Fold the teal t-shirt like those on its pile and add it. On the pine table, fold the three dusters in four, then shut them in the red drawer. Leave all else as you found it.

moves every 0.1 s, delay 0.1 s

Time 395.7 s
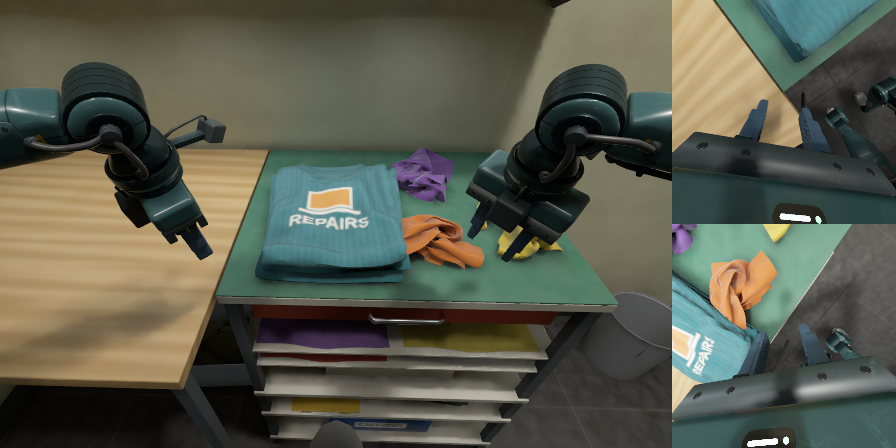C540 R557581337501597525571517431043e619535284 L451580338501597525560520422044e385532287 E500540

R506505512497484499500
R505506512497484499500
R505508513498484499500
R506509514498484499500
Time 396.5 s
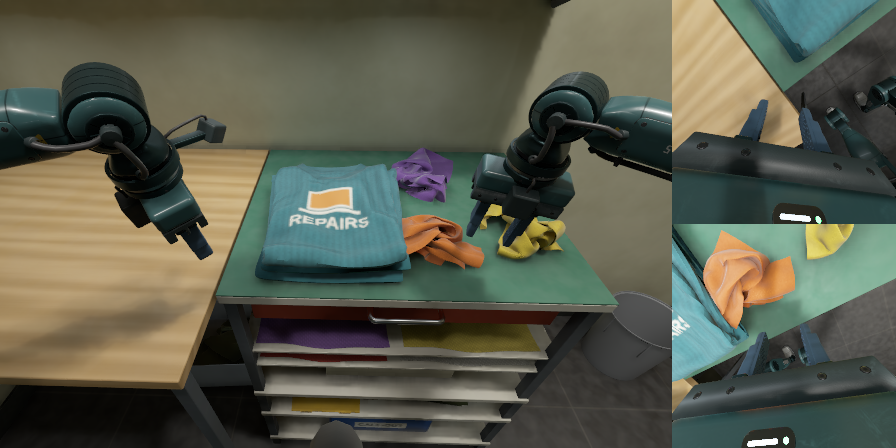C540 R562588349494599514595510471046e617538287 L451580338501597526560520422044e385532287 E500540

R507513516498484499500
R507513516498484499500
R507514517497484499500e490501511
R508514518497484499500
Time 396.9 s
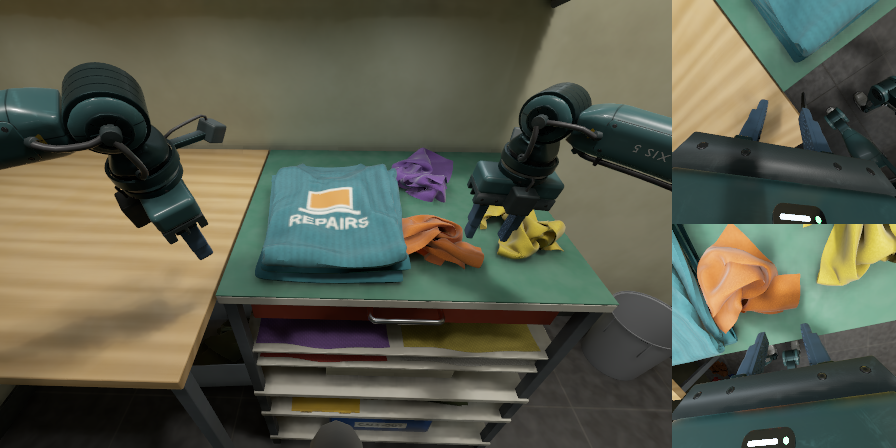C540 R565594356493599508600508495046e613541290 L451580338501597525560520422044e385532287 E500540

R508515518498484499500
R508517518498485498500
R508519520497485498500
R508520519497485498500
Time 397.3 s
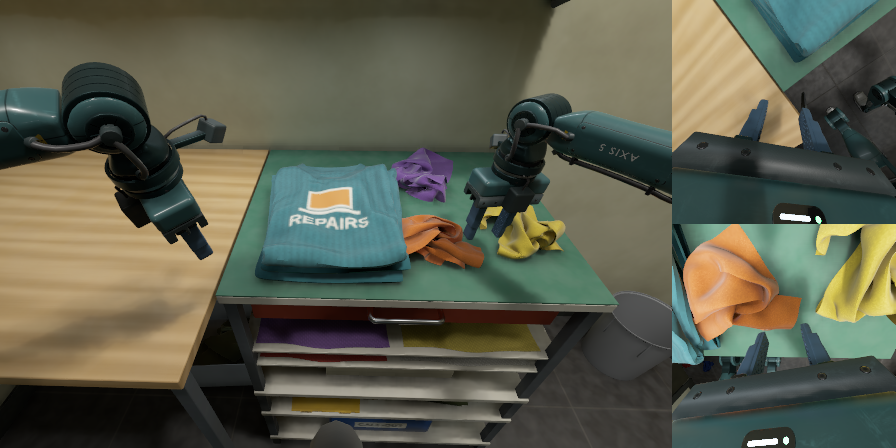C540 R569601364494600502598506519046e607542296 L451580338501597526560520422044e385532287 E500540

R507516515498489499500
R504510509499493499500
R502505504
hold
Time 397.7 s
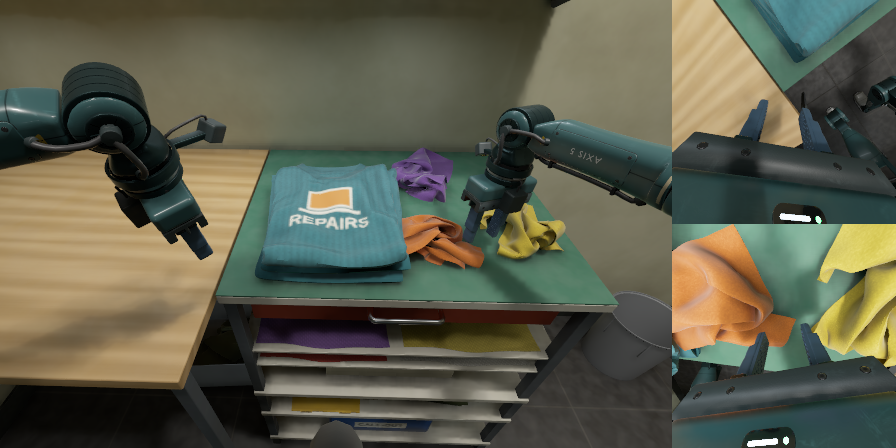C540 R572607370495600497594505533046e599545301 L451580338501597525560520422044e385532287 E500540

hold
hold
R500502501500498500500
R501506501500497500500
R502511500500495500500
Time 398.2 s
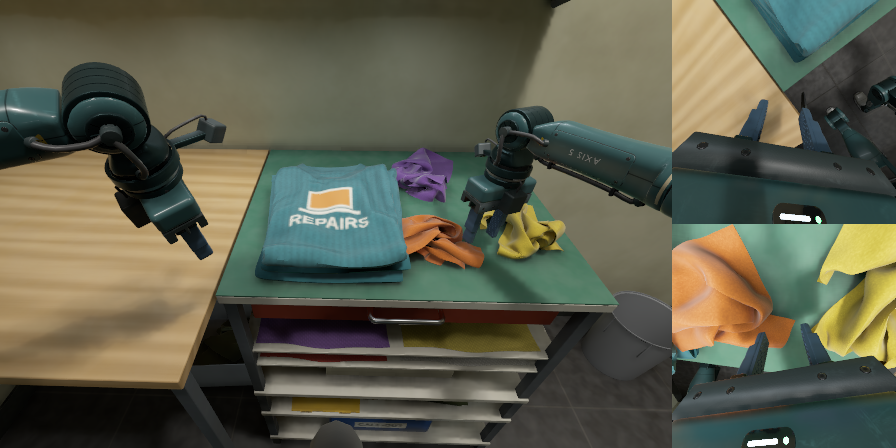C540 R572608370495600498594505534046e599546301 L451580338501597525560520422044e385532287 E500540

R503515500501492500497
R502515500501493500500
R501512500500496500500
R500510500500498500500
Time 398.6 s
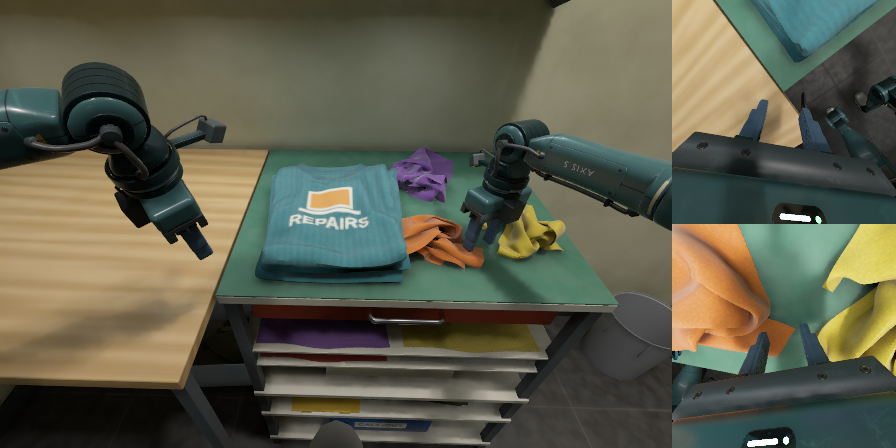C540 R573614370496600498590505543043e599548301 L451580338501597525560520422044e385532287 E500540

R500509500
R500506500
hold
hold
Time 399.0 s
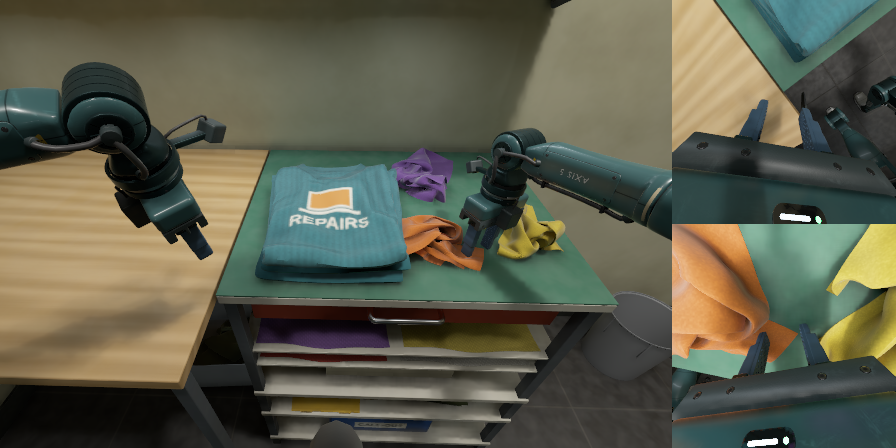C540 R573617370495600498589505545043e599550302 L451580338501597526560520422044e386532288 E500540

R501503500
R501502500
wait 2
R500502500500500500496
R499502499500500500492
R499502499500500499500
R500502500500500499495
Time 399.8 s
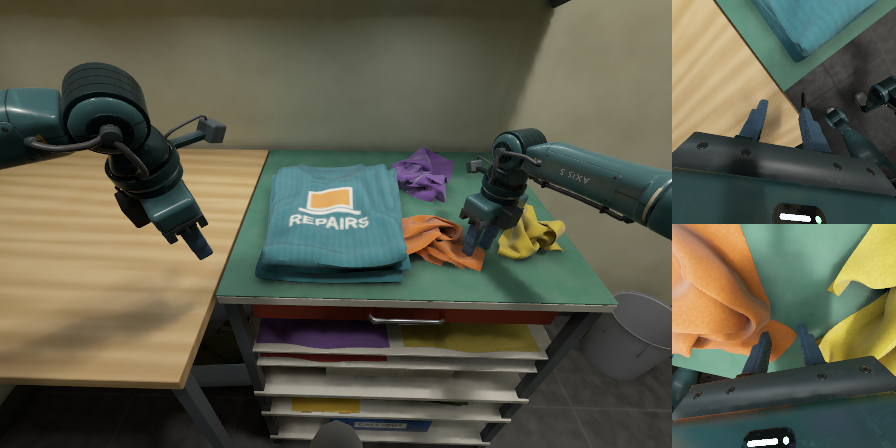C540 R572616370494600498589506545036e599550301 L451580338501597525560520422044e386532288 E500540

R500502499
R500502499500500499495
hold
R500502500500501499495
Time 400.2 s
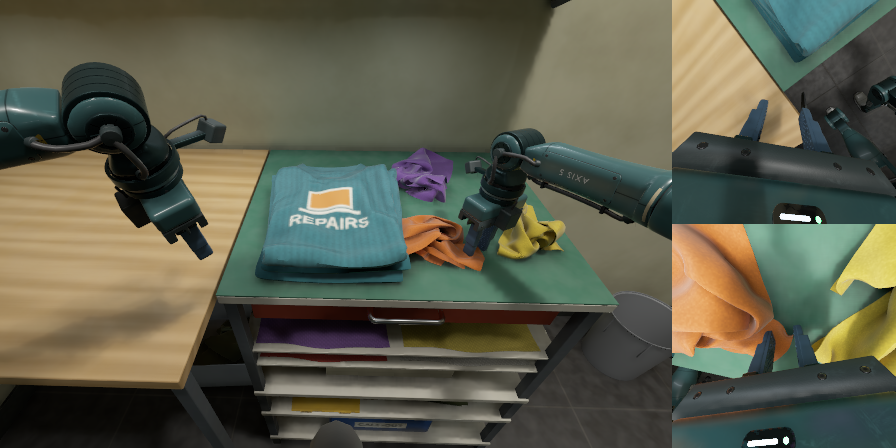C540 R572616369495600498589505545026e599550301 L451580338501597526560520422044e386532288 E500540

hold
R500502499500500500496
R499502499
R499502499500500500495
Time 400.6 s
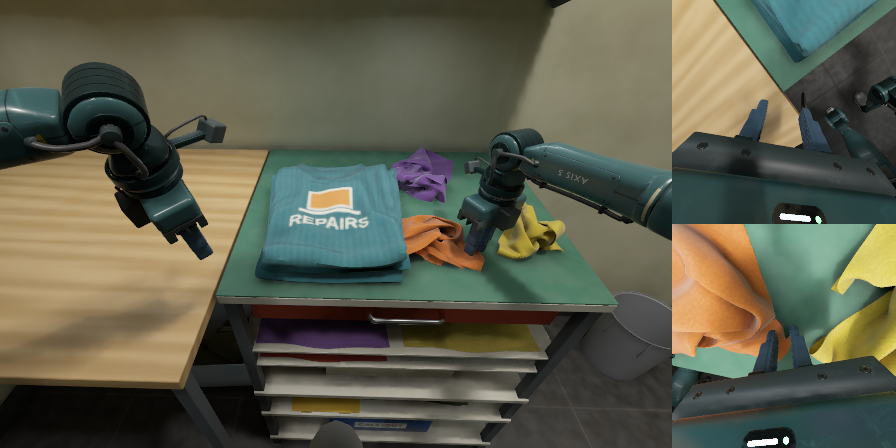C540 R571616369495600498589505545018e599550301 L451580338501597526560520422044e386532288 E500540

hold
R500502499500500499497
R499502499
R499502499500500500497
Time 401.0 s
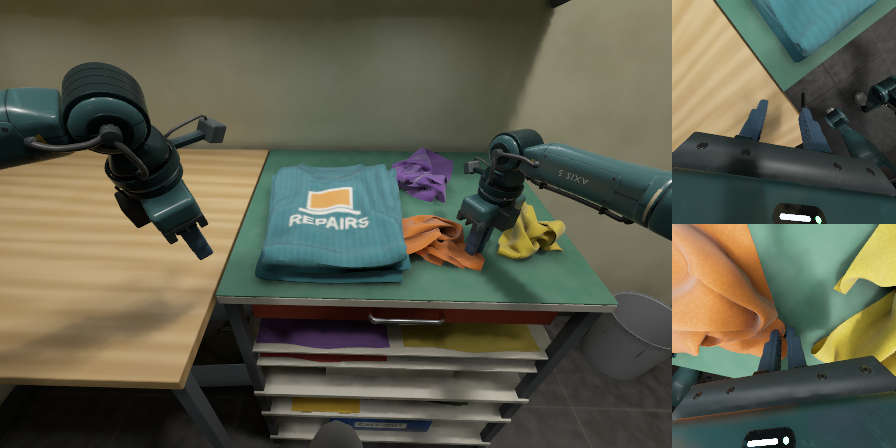C540 R571616369495600498589505545010e599550301 L451580338501597526560520422044e386532288 E500540

hold
R500502499500500500495
R499502499
hold
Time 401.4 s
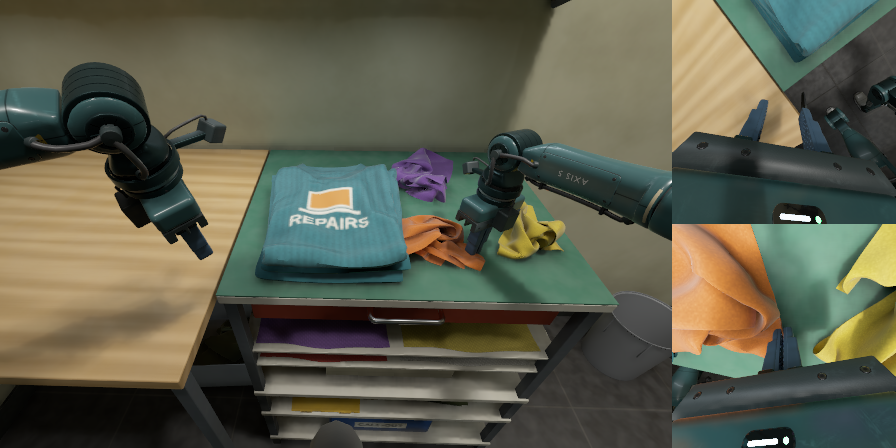C540 R570616369495600498589505545002e599550301 L451580338501597525560520422044e386532288 E500540

hold
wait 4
R501497499
R502491498500499500500
R505479498500498501500
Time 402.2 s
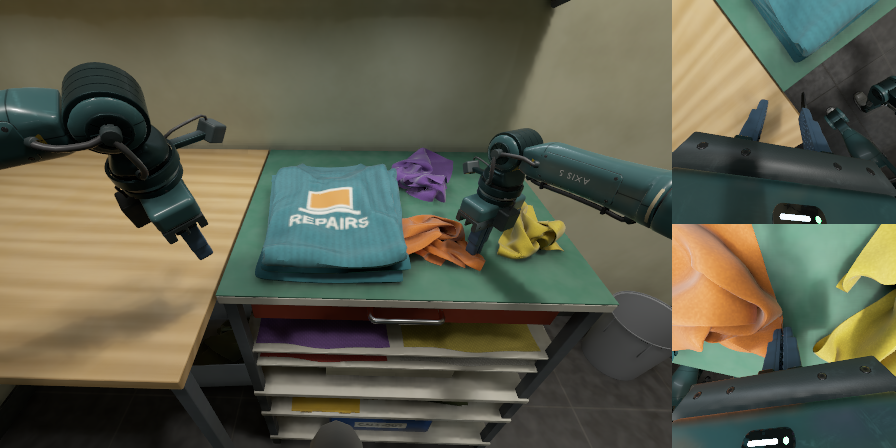C540 R571615368495600498589505545002e599549301 L451580338501597525560520422044e386532287 E500540

R507469497500496502500
R507466495501496502500
R506467494501496502500
R505467493501494504500
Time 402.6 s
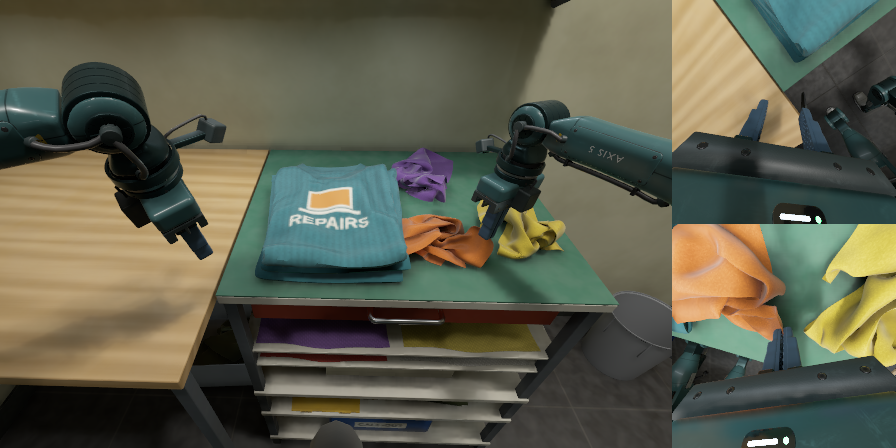C540 R573602367493600500586506550002e604545298 L451580338501597525560520422044e385532287 E500540

R503467492502491507500
R501468489503490508500
R500468487504489509500
R499468485504488510500
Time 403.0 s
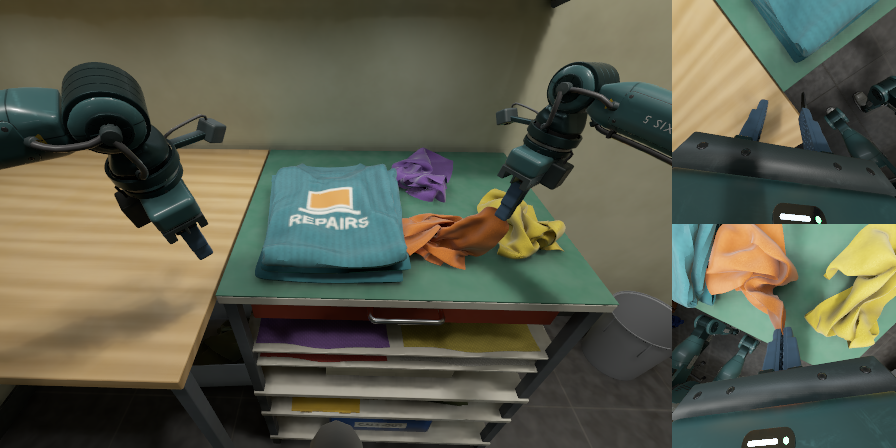C540 R574588362483598502578512562002e610540293 L451580338501597525560520422044e385532287 E500540

R499468483503487510500
R499469483503488510500
R499469483504488510500
R498469484504488510500
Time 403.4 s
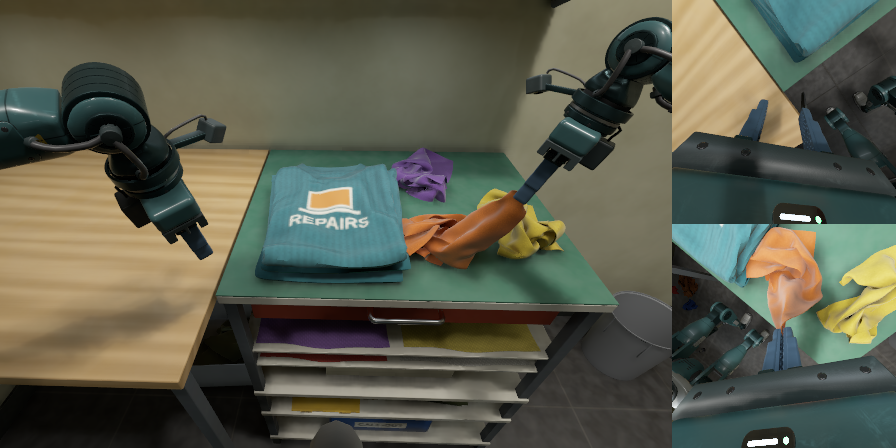C540 R574573355468595504562518576002e617538286 L451580338501597525560520422044e385532287 E500540

R497469485504488510500
R495469486505488511500e508494488
R492469488507489511500
R490469489508490511500
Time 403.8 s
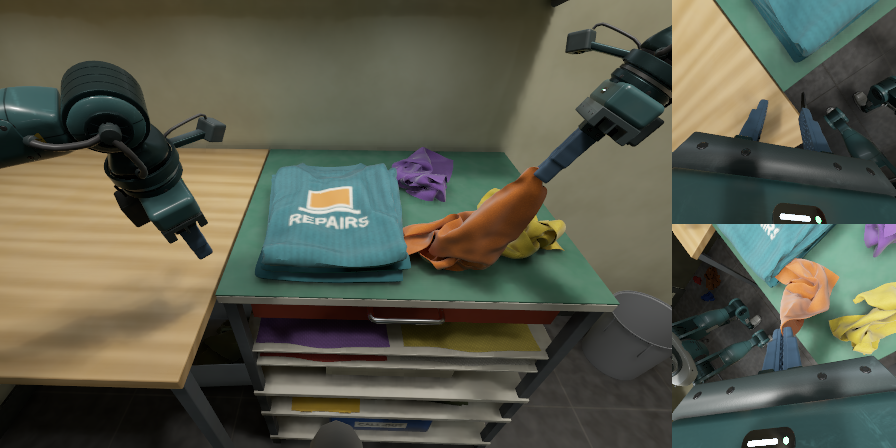C540 R572559348453588504544519587002e621535281 L451580338501597525560520422044e385532287 E500540

R487469489508491511500
R484469489508490511500
R482470489508490510500
R479469490508490510500
